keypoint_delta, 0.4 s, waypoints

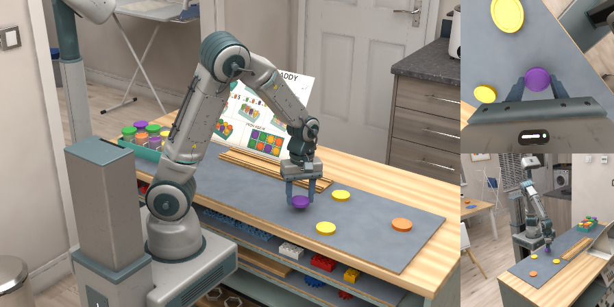R 180 865 1447, -1 100 -1, -98 -1 -18, 53. Base. Camera 910, -1 44 90, 100 2 0

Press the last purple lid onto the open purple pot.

R384475589488500497514501502 B500500500
